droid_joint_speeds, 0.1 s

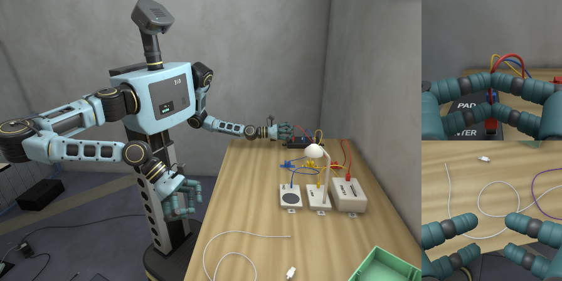R joints 80 91 -95 132 -127 43 -49, 475 -292 168, 65 18 -74, 26 -96 0, 24, tips 19 -20 109, 19 20 109, -19 20 109, -19 -20 109. L joints -29 8 19 107 62 15 44, 446 465 92, 90 44 4, 44 -90 -1, 0, tips 19 4 109, 19 -7 109, -19 -6 109, -19 6 109. Torso joints 735. Base. Camera 860 -629 617, -60 67 -43, 77 62 -11

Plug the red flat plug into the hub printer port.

[0.00, 0.00, 0.00, 0.00, 0.00, 0.00, 0.00, 0.79, 0.000, 0.000, 0.000, 0.000, 0.000, 0.000, 0.000, 0.000, 0.000, 0.000, 0.000, 0.000, -0.01, 0.06, -0.07, -0.08, -0.03, 0.11, 0.08, 1.00, 0.000, 0.000, 0.000, 0.000, 0.000, 0.000, 0.000, 0.000, 0.000, 0.000, 0.000, 0.000, 0.000, 0.000, 0.000, 0.00]
